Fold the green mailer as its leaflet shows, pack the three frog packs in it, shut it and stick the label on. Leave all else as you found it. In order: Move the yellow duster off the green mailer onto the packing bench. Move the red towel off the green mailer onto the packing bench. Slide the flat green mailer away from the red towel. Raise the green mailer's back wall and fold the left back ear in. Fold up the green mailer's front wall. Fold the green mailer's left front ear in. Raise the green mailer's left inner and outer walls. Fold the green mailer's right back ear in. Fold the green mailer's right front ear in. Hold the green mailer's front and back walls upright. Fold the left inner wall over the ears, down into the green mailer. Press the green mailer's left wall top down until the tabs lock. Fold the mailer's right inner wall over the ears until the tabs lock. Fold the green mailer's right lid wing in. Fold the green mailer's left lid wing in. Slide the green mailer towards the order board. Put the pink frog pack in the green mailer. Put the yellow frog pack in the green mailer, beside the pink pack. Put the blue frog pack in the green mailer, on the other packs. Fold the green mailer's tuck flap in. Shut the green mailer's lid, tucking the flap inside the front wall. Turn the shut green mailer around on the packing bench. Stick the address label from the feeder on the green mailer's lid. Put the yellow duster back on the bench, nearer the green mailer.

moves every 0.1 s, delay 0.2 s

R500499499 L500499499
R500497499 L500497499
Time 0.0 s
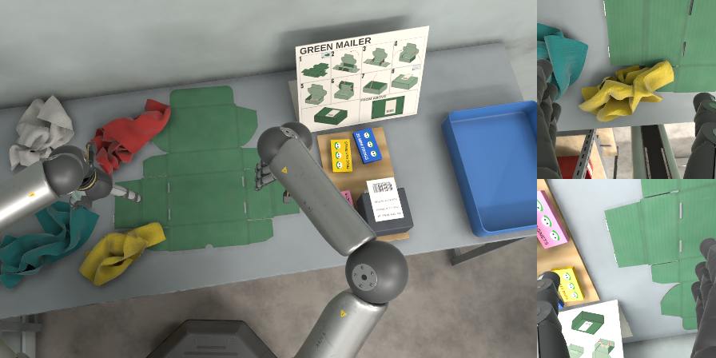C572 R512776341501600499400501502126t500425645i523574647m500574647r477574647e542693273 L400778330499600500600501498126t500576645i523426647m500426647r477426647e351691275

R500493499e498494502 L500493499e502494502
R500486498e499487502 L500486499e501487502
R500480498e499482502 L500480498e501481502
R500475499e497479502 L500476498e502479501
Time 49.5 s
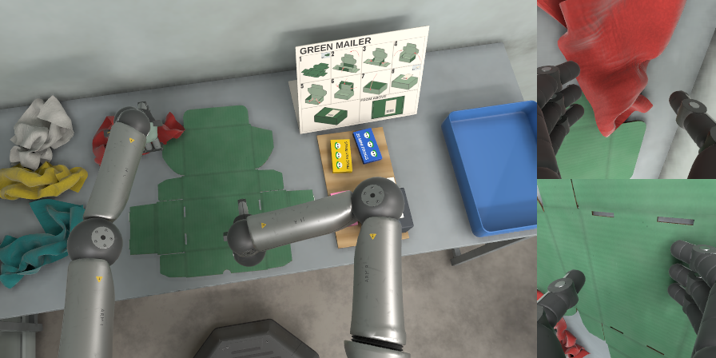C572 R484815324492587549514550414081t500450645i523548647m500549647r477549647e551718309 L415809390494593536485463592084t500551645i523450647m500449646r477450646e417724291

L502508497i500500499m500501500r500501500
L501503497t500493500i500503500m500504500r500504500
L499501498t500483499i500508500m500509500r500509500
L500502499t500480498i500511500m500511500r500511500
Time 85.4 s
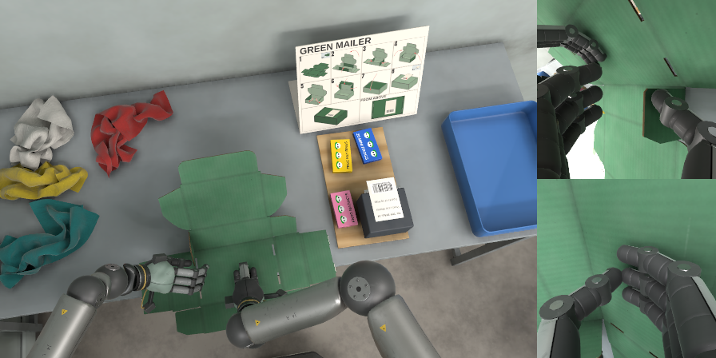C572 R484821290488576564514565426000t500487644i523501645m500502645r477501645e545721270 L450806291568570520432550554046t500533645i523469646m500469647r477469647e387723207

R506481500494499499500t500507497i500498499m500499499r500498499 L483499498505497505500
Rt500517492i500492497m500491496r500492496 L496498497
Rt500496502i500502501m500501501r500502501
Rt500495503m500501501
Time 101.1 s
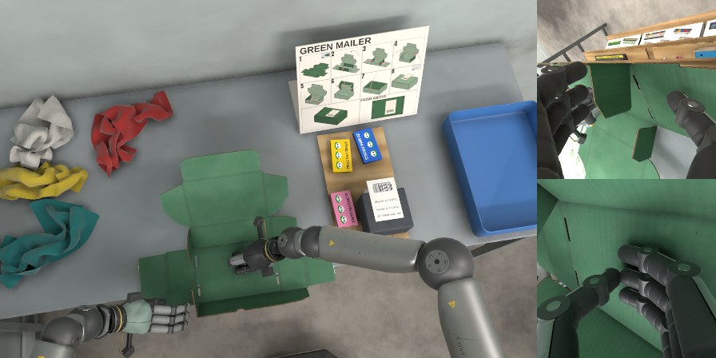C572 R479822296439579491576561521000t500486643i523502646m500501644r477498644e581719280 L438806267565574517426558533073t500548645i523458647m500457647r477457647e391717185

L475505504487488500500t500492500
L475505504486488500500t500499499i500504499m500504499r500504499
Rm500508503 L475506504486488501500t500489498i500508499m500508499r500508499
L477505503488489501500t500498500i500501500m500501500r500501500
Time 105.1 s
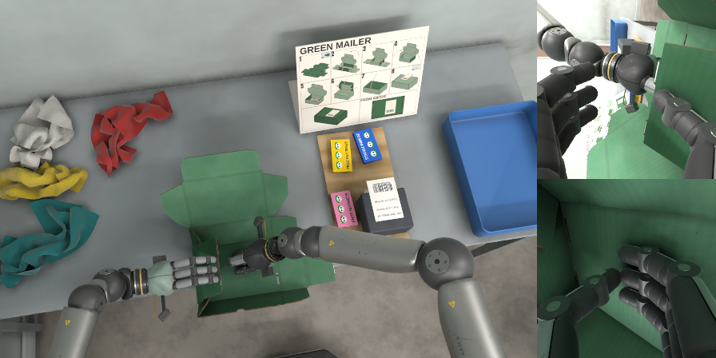C572 R479822296439579491576561521000t500486643i523502646m500501644r477498644e581719281 L467786287597519515481598497053t500535645i523464646m500465646r477464646e398735201

L507504502t500503501
Rt500502500
Lt500504501
hold
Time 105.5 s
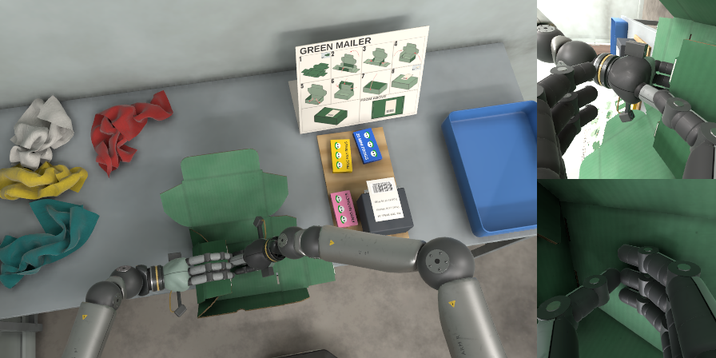C572 R479822296439579491576561521000t500486643i523502646m500501644r477498644e581719281 L473790289597518515482598497053t500536645i523464646m500465646r477464646e401740204

L499498499t500504500
L487491495
L473483491500500502500t500504500
L467480490
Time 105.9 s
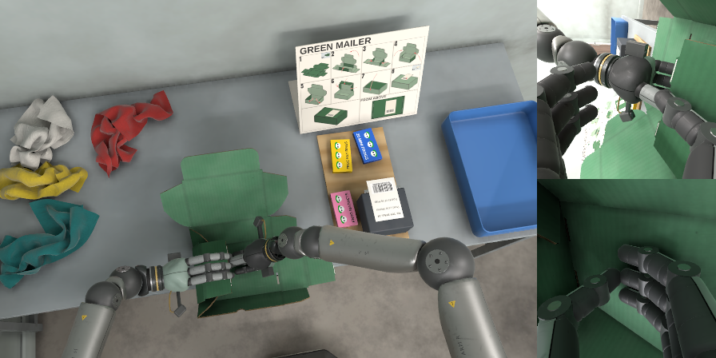C572 R479822296439579491576561521000t500486643i523502646m500501644r477498644e581719280 L473790289597518515482598497054t500536645i523464646m500465646r477464646e401740204

L468481490500501503500
L470487491499501505500
L473494492499500508500
L475498492499500509500
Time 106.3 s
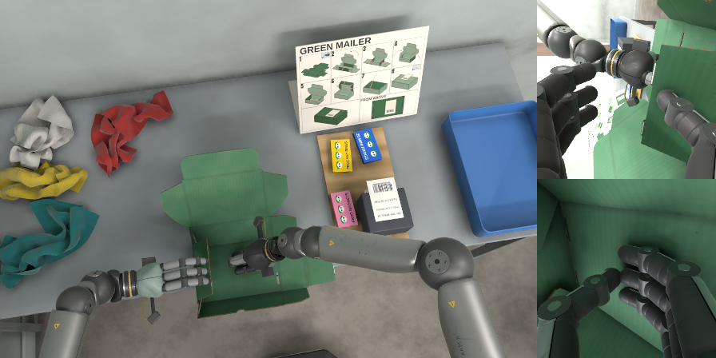C572 R479822296439579491576561521000t500486643i523502646m500501644r477498644e581719281 L458782285596522515478598497057t500539645i523464646m500465646r477464646e397732199

L475499492498500509500
L475504494498501511500t500499499
L475510496498501513500t500498499e500484510
L476513497498500514500t500498500
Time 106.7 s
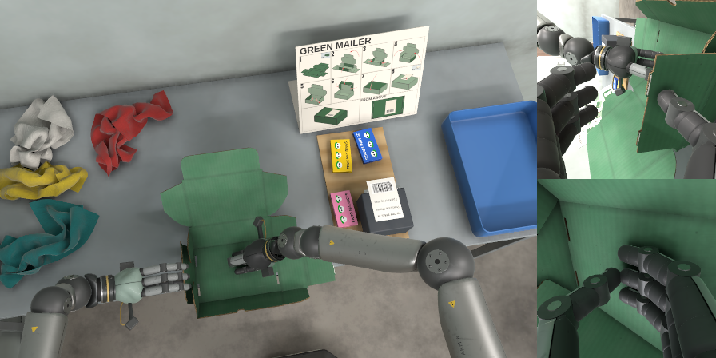C572 R479822296439579491576561521000t500486643i523502646m500501644r477498644e581719281 L446782281593535515466594495058t500540645i523464646m500465646r477464646e394725197

L477512498497500514500t500501500i500497500m500497500r500497500
L486505501497501514500t500502500m500496500
L495498504498501514500
L501497503499500509500
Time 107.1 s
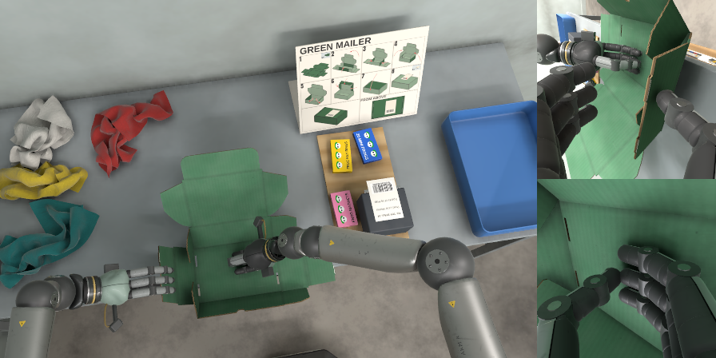C572 R479822296439579491576561521000t500486643i523502646m500501644r477498644e581719281 L435788280584553513448585491058t500539645i523463646m500463646r477463646e394719199

hold
hold
R508490498495506498500 L485498497499500507500t500498500i500502500m500502500r500502500
R514472500491511496500t500501499 L469496494498500513500i500501500m500501500r500501500
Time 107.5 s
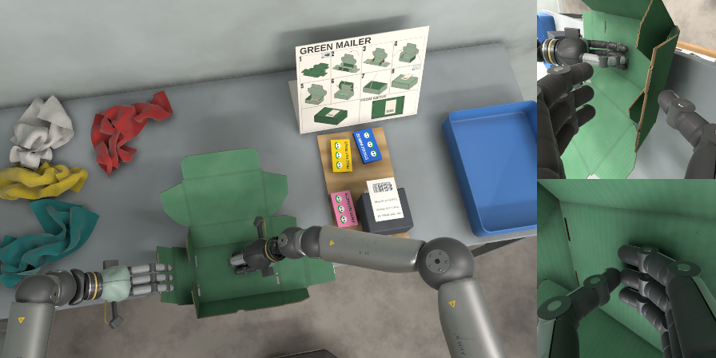C572 R479822296439579491576561521000t500486643i523502646m500501644r477498644e581719281 L435787281578562512439579491061t500540645i523461646m500461646r477462646e394717200

R515457504490514496500t500506497i500498499m500501500r500499500 L464494493497500516500t500492499i500504500m500504500r500504500
R516457503490514496500t500512495i500496498m500495498r500496498 L468494492497500516500t500497500i500503500m500503500r500503500e501484506
R518469503490514497500t500501499i500506500m500503500r500506500 L487494496498500513500t500498500i500501500m500502500r500501500e501487503
R520483502490514498500t500479504i500519502m500517502r500523503 L506495500499500509500t500493500i500504500m500504500r500504500
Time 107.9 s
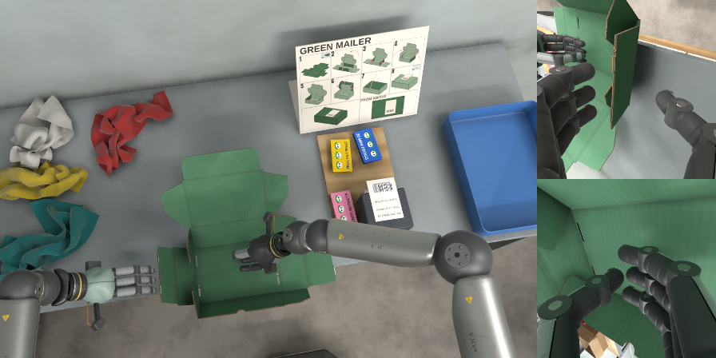C572 R484810297442581491582558501000t500490642i523501645m500507646r477501645e587712282 L422786279565575510426566488055t500536644i523464646m500463646r477464646e394713200

R521489502490514499500t500466504i500533503m500530502r500536503 L516497502499501507500t500500501i500501500m500501500r500501500
R522490503490513499500t500468502i500527501m500525500 L517496502499500507500i500501500m500501500
R522490503490513498500t500480500i500521500m500521499r500520499 L517496502499500507500
R522489502490514498500i500513499m500511499r500511499 L516496501499500507500
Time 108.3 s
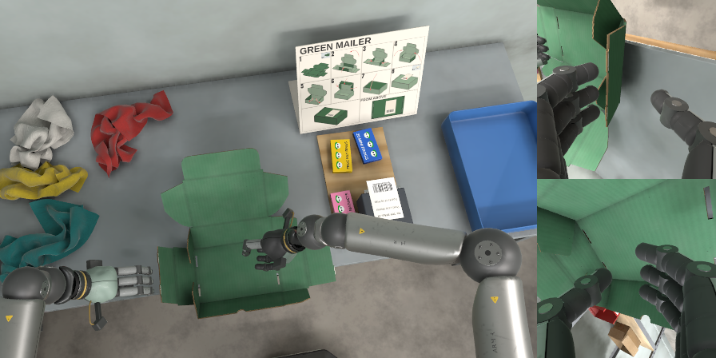C572 R492802299443582491581554475038t500471645i523523648m500527648r477525648e596707282 L423785279555583509418555487050t500533645i523466646m500466646r477466646e394709200

R522489502490514499500 L517496501499500507500t500501500
R522489503491514499500m500502500 L517495501499500507500
R522490503490514498500r500501500 L517495502499500507500
R521489502490514499500t500500501e516495496 L517496502499500507500
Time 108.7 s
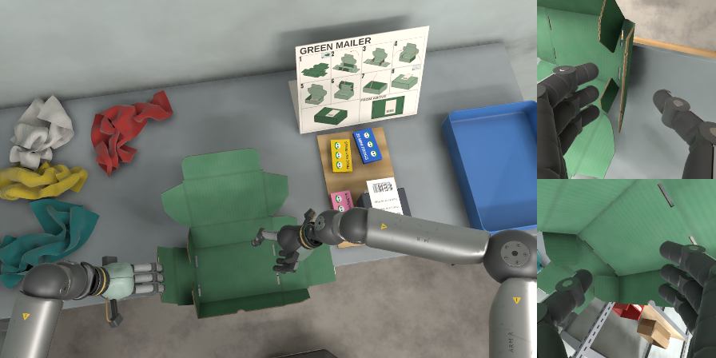C572 R501798300443582491574546451066t500458644i523539647m500541647r477540647e606706281 L429784280545589508412546486052t500535645i523466646m500466646r477466646e394708201

R522490502490514499500t500501501m500499500e517496496 L516497501499500507500e506492512
R522490502490514499500t500501500 L517497502499500507500e505489514
R518495504490514499500t500501500 L520499503499500507500e507492517
R513500505491513500500 L523503505498500507500e510495523
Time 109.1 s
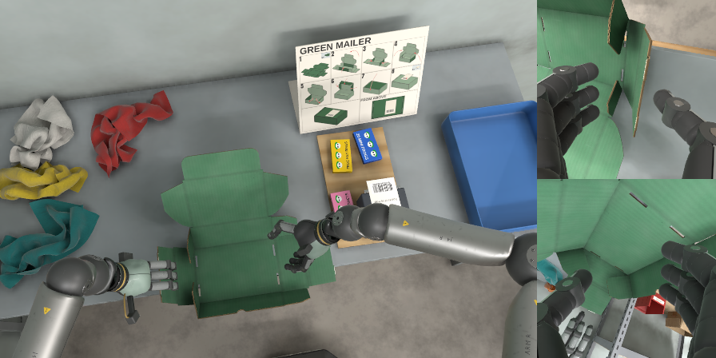C572 R510793301443582491562536430066t500458645i523540647m500541647r477540647e615704279 L436783281536593506408536486052t500536645i523466646m500466646r477466646e395706204

R510503506491513501500 L523506506498500507500e511493524
R510503507490514501500 L523506506499500508500e513491525
R511503507490514501500 L523506505499500508500e514492525
R511502507491514501500 L523505505499501508500
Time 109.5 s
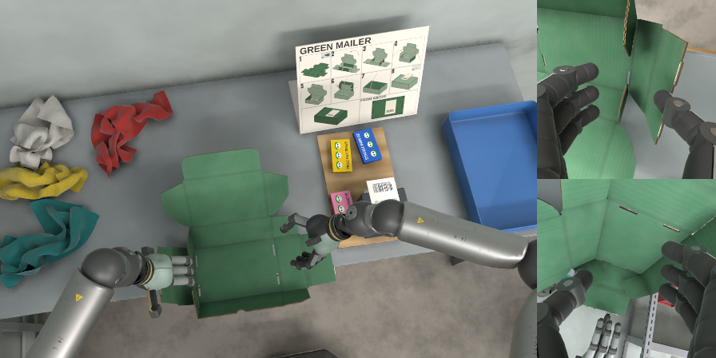C572 R515793304442581492548526416065t500458645i523540647m500540647r477540647e621706277 L444784284527596504405527485052t500536645i523466646m500466646r477466646e399702212

R511503505491514501500 L523506505499500508500e518494528
R511501506491514501500 L524505506499500507500e520489528
R511502506490514501500 L523506506499500507500e523486528
R511503506490514501500 L523506505499500508500e525488528
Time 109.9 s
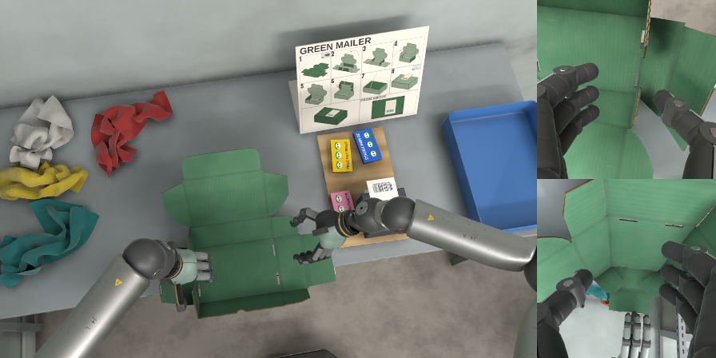C572 R519795307439579493528513405065t500458645i523540647m500540647r477540647e626710276 L453787286515599502402515485052t500536645i523466646m500466646r477466646e405699223

R510503506491514501500 L523505505499500508500e527492528
R509502506491514501500 L521506505499500507500e527495526
R507504508490513501500 L513511503
R503506509489512502500 L505516501500500501500
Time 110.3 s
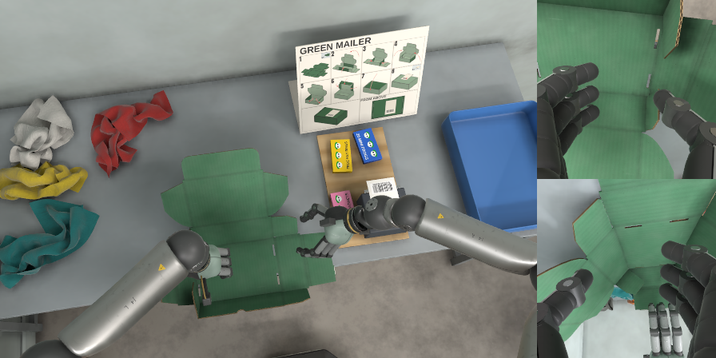C572 R524796311436577495504497400065t500458645i523540647m500540647r477540647e630713274 L463790289502600500401502484052t500536645i523466646m500466646r477466646e416694235

R500506509488512502500 L500519500
R500507509488513502500 L500518500
R501506510489513502500 L501518500
R503507510489513502500 L502517500
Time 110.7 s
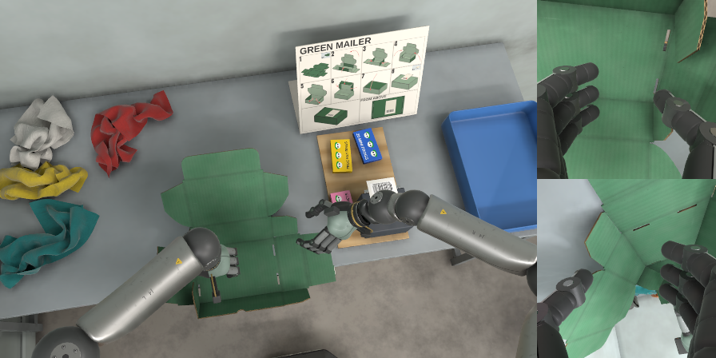C572 R526799315434575494486480403065t500458645i523540647m500540647r477540647e630717274 L466797291500600500401500484052t500536645i523466646m500466646r477466646e421696240

R503506510488513503500 L501518500
R501507509488512502500 L501518500
R494510508490511501500 L500519499
R487512506492509500500 L500518499
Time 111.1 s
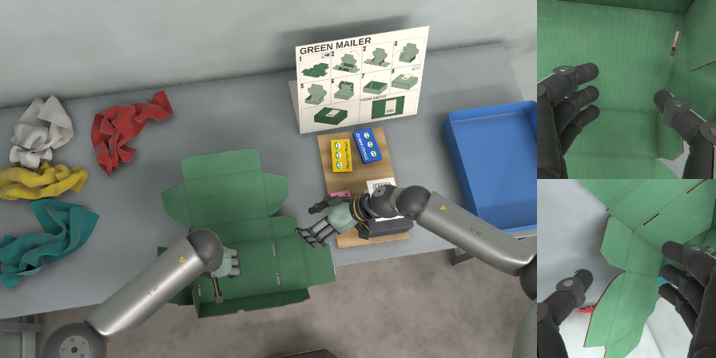C572 R526802319431572495470465411065t500458645i523540647m500540647r477540647e629722273 L466804291500600500401500484052t500536645i523466646m500466646r477466646e422701242

R484513504492508500500 L500519499
R485511504493508500500 L500518499
R491507502496505499500 L500511498
hold
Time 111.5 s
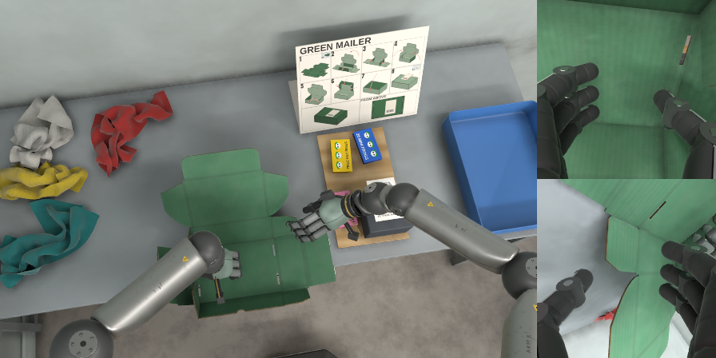C572 R521807323429571495457451424065t500458645i523540647m500540647r477540647e623727275 L466814291500600500401500484052t500536645i523466646m500466646r477466646e423706243

hold
R501499498
hold
hold
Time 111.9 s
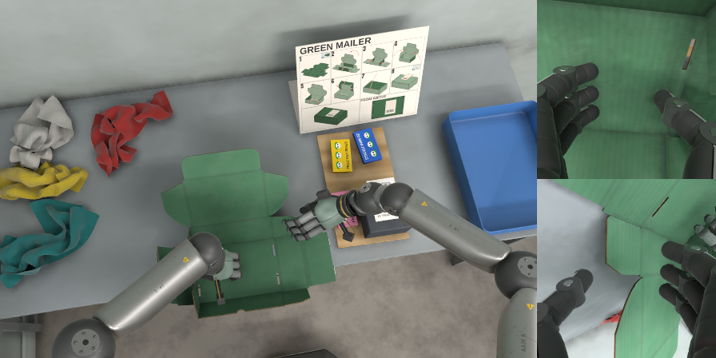C572 R519809323430571495455450426065t500458645i523540647m500540647r477540647e621729275 L466816291500600500401500484052t500536645i523466646m500466646r477466646e423708243

L499500499
L499499499
L499499499
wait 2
R495504497 L501504499
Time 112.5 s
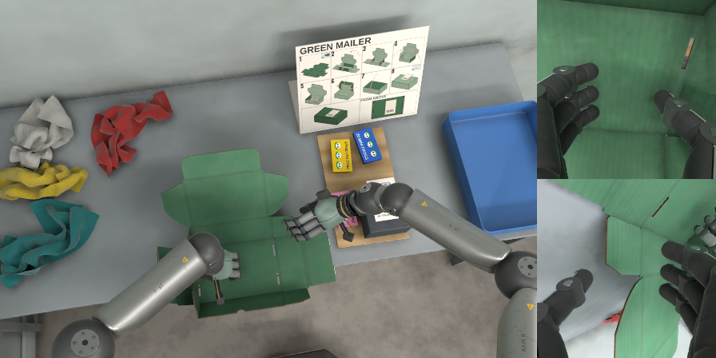C572 R519809323430571495455450426065t500458645i523540647m500540647r477540647e621729275 L466816291500600500401500484052t500536645i523466646m500466646r477466646e423708243

R490508495 L501508499
R487510494 L500510499
R488509494500501500500 L500509499
R488509494 L501509499
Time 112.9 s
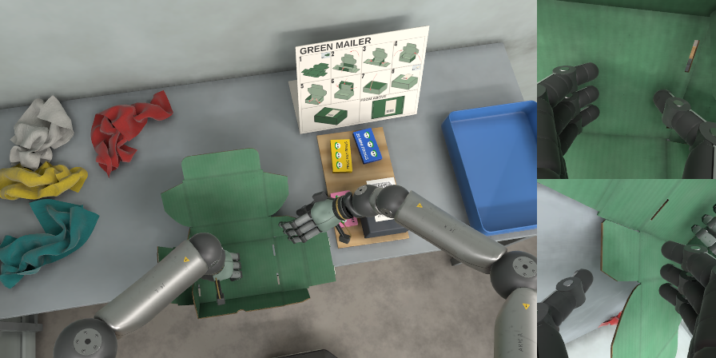C572 R516811322430571495455450426065t500458645i523540647m500540647r477540647e619730276 L466818291500600500401500484052t500536645i523466646m500466646r477466646e423709244

R489507493 L501510498
R494499488 L500511498500501500500
R499489483e512494498 Li500499501r500499501
R502483480 Lm500499501
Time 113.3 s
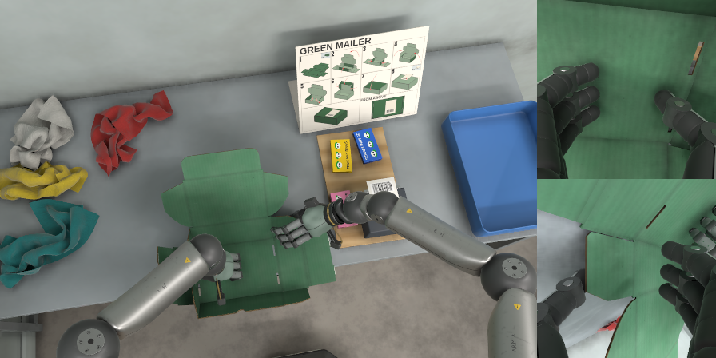C572 R512814319430571496454450426065t500458645i523540647m500540647r477540647e616733276 L466820291500600500401500484052t500537645i523467646m500467646r477467646e424711244

R501482478
R496484474 Lt500498500
R490488470i500498500m500498500r500498500 Li500498501
R484496472i500495500m500495500r500495500 Lm500498501r500498501
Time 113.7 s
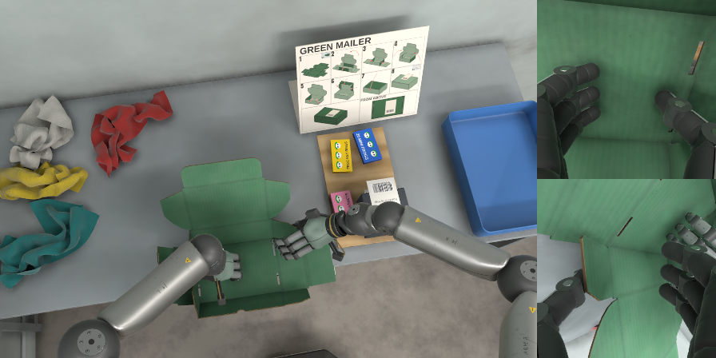C572 R512809311430571496454450426065t500458645i523540647m500540647r477540647e622730274 L466820291500600500401500485052t500537645i523467646m500467646r477467646e424711244

R480505478t500501500 Li500498502m500498502
R474510485i500495500m500495500r500495500 Li500497502r500497502
R469511490i500495500m500495500r500495500 Lt500497501
R467511499t500503500i500499500m500499500r500499500 Lm500497501
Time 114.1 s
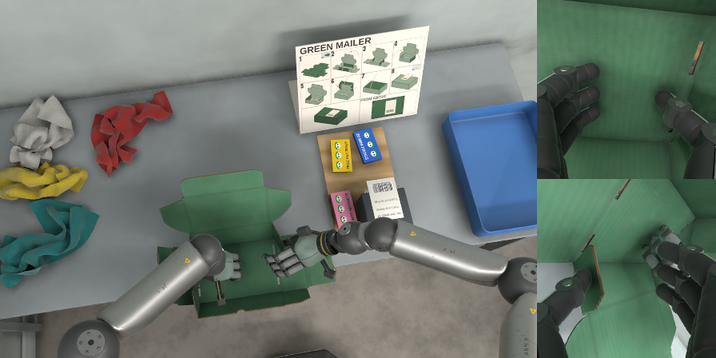C572 R505807299430571496454451426062t500457645i523536647m500536647r477536647e623732274 L466820291500600500401500485052t500537645i523467646m500467646r477467646e424711244

R470511507t500508499i500497499m500497499r500497499e467504507 Lm500497501
R477509511t500509499i500497499m500497499r500497499 Lt500497500i500497501m500497501r500497501
R485507513t500509499i500496499m500496499r500496499
R490507512t500508499i500495500m500495500r500495500 Li500497501r500497501
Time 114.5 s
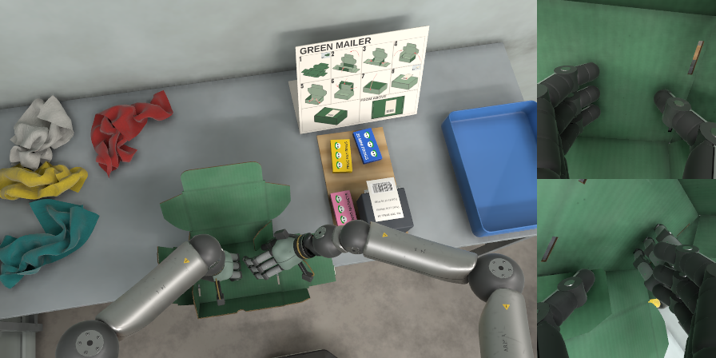C572 R492812299430571495454450426054t500461645i523533646m500533646r477532646e611736276 L466820291500600501401501485052t500536645i523467647m500467647r477467647e424711244

R491506511t500508499i500495500m500495500r500495500
R494504506t500500501i500502501m500501501r500502501 Lr500496500
Rt500497502i500503501r500504501
Li500497500m500497500
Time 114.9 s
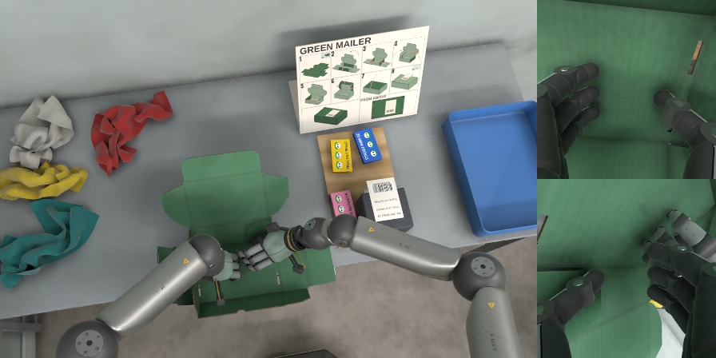C572 R487815304430571496454450426039t500471644i523527646m500527646r477527646e603737277 L466820291501600501401501485052t500536645i523466647m500466647r477466647e423711244

R503498498t500496501m500503500
R516491488m500503500
R529484479m500502500
R536483483 Lm500498501r500498501
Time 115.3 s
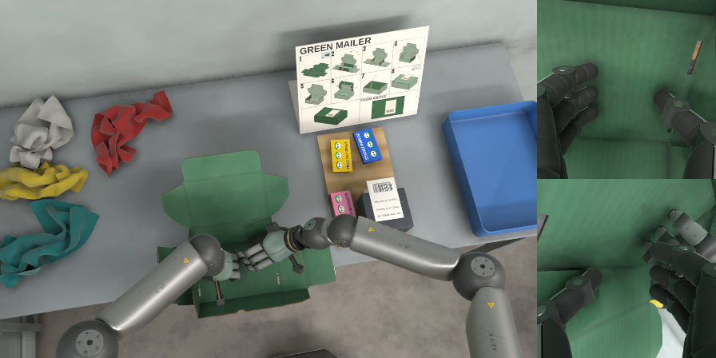C572 R488814303430571496454450426045t500467645i523530647m500530647r477529647e603737277 L466820291500600500401500485052t500535645i523465646m500465646r477465646e424711244

R535487496t500501500 Li500498501
R531490512
R529490520t500499500i500502500m500501500r500502500 Lm500498501r500498501
R535488507499502500500t500495500i500506500m500505500r500505500 Lt500498500
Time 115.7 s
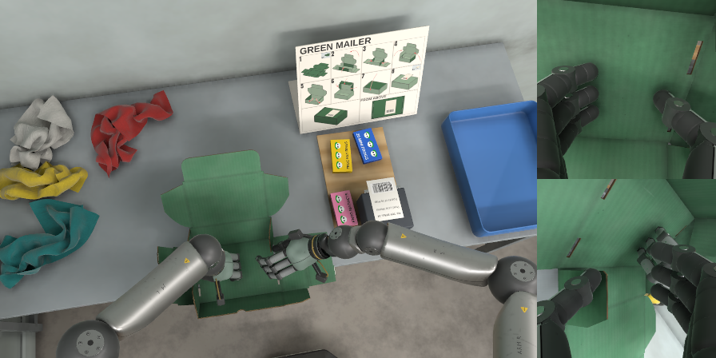C572 R503808298430571496454451426048t500466645i523530647m500531647r477531647e619733275 L466820291500600501401500485052t500535645i523466646m500466646r477466646e424711244

R541488488500505500500t500492500i500509500m500508500r500509500e543490483
R533492470500505500500t500489500i500511500m500511500r500511500e540493481
R520495461t500488500i500511500m500511500r500511500
R513498458500501500500t500488500i500512500m500512500r500511500 Lt500498501i500497502
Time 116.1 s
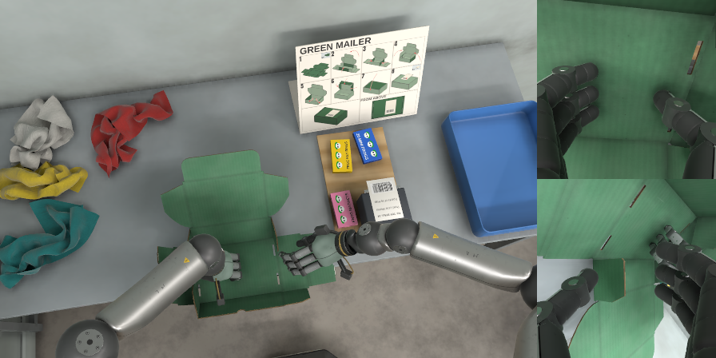C572 R519803299430571500451451428058t500462645i523537647m500537647r477537647e633729270 L466820291500600500401500485052t500535645i523466646m500466646r477466646e424711244

R512498459500501500500t500488500i500512500m500512500r500511500
R513498459500501500500t500488500i500512500m500512500r500512500 Lm500498502
R512499459499501500500t500490500 Lr500498501
R505504463499501500500t500494499e511503490 Lm500498501
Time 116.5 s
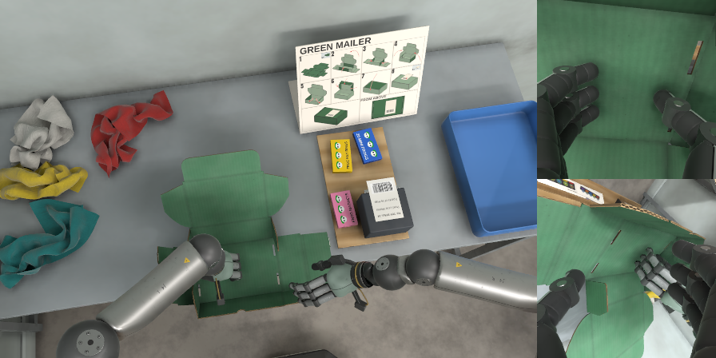C572 R525802280429571501449451430086t500448646i523551647m500551647r477551647e645729262 L466820291500600500401500485052t500536645i523466647m500466647r477466647e424711244

R498508467 Lt500498500
R495509470 Lm500497501
R495509472
R497506482 Li500496501
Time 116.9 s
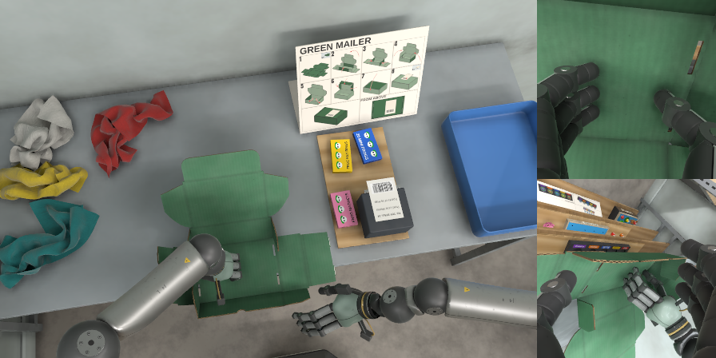C572 R527803266429571502448450431098t500442645i523557647m500557647r477557647e650731257 L466820291500600500401500485052t500536645i523467647m500467647r477466647e424711244

hold
hold
hold
hold
